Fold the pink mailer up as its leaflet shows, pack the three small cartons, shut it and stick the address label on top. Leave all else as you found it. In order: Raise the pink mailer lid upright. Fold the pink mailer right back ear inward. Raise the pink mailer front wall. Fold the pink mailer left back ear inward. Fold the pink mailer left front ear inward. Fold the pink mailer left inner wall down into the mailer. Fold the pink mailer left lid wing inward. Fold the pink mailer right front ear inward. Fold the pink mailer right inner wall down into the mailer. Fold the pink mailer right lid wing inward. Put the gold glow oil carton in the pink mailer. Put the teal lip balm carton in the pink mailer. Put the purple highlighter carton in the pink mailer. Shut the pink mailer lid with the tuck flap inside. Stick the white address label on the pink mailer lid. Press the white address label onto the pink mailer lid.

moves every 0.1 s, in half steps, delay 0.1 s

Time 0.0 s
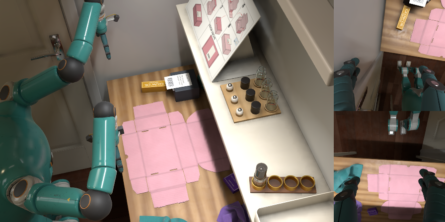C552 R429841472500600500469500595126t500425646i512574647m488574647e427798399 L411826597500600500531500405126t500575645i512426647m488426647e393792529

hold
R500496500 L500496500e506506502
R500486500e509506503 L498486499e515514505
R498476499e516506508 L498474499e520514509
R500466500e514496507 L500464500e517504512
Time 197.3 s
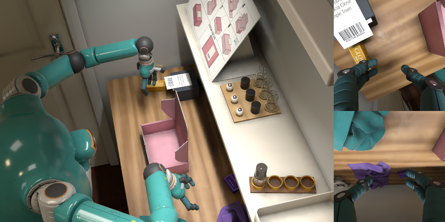C552 R497861436549586511478500598072t500455645i512544647m488544647e474780361 L455871575498600492472491404052t500535645i512466646m488466646e382825573

L514508583513464517500t500505500i500494500m500495500
L512508580513464517500i500496500m500496500
L509506565512470515500
L504504531
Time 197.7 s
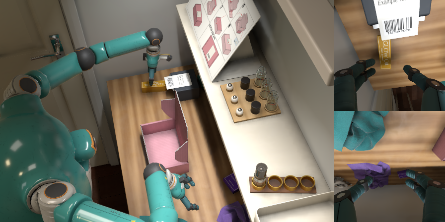C552 R497861436549586511478500598072t500455645i512544647m488544647e474780361 L458873593486599498500498400062t500540645i512461646m488461646e394818569

hold
hold
hold
hold
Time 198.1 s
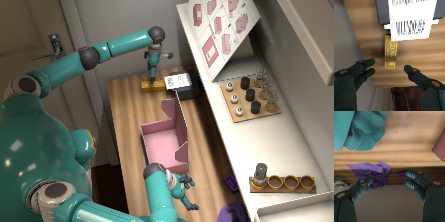C552 R497861437549586511478500598072t500455645i512544647m488544647e474780361 L458873595484599500503500400063t500541645i512461646m488460646e398816568

hold
L498500499
L496498499
hold
hold
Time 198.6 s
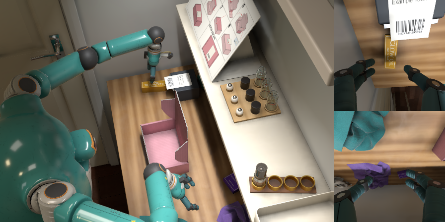C552 R497861436549587511478500598072t500455645i512544647m488544647e474780361 L458872595484599500503500400063t500541645i512461646m488460646e397816568

hold
L503538499t500497500i500502500m500502500
L504572499500498500500t500495500i500504500m500504500
L502578501t500499500i500501500m500501500
L502560501t500496500i500504500m500504500
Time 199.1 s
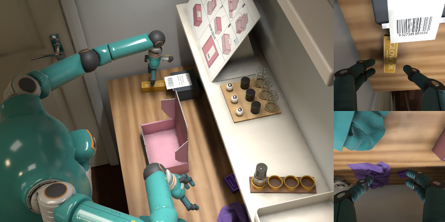C552 R497861436549587511478500598072t500455645i512544647m488544647e474780361 L458880595484599499503500400059t500538645i512462646m488462646e398819566

L500546500
L498534499t500498500i500502500m500502500
L500518500t500494499i500504499m500504499
Lt500499500i500501500m500501500
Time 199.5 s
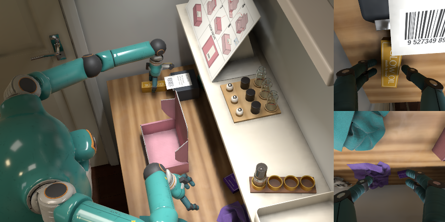C552 R497861436549587511478500598072t500455645i512544647m488544647e474780361 L458891595484599499504500400053t500535645i512465647m488465646e401822563

Lt500496500i500503500m500503500
Lt500499500i500501500m500501500
Lt500495500i500504500m500504500
Li500504500m500504500
Lt500496500i500504500m500504500
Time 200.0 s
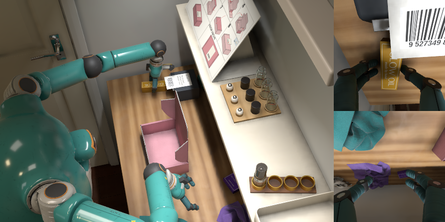C552 R497861436549587511478500598072t500455645i512544647m488544647e474780361 L458891595484599499504500400046t500531645i512468646m488468646e401822562

Lt500501500i500504500m500504500
Li500504500m500504500
Li500504500m500504500
Li500504500m500504500
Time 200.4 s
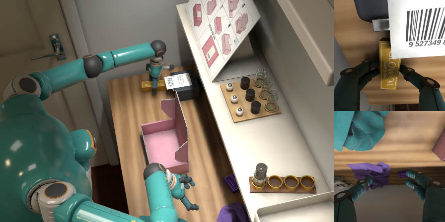C552 R497861436549587511478500598072t500455645i512544647m488544647e474780361 L458891595484599499504500400039t500529645i512473646m488473646e401822562

Li500504500m500504500
Li500504500m500504500
Li500504500m500504500
Li500499500m500499500
Lt500496500i500501500m500501500
